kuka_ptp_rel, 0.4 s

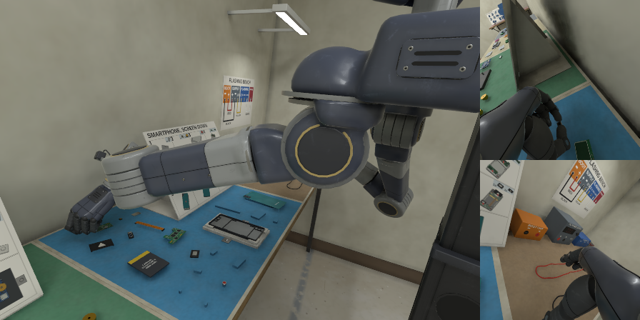R joints 86 34 -82 120 4 -74 41, 482 -360 120, 32 -12 -94, 82 -46 33, 96, tips 15 -12 123, 21 106 124, 4 106 125, -13 107 122, -28 104 102. L joints 26 72 -88 45 39 -93 136, 631 357 24, 24 8 -97, 29 -96 -1, 1, tips 18 -34 106, 18 -57 108, 6 -44 68, -10 -41 60, -21 -41 55. Torso joints 568. Base. Camera -63 541 434, 64 -72 -28, -73 -68 8

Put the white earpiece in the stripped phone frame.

R: PTP_REL {A1 0.05, A2 -0.10, A3 -0.12, A4 -0.13, A5 -0.12, A6 0.16, A7 0.00}
L: PTP_REL {A1 7.50, A2 1.64, A3 -8.17, A4 24.36, A5 -4.16, A6 -0.27, A7 -3.04}
L: GRIP(0.0)
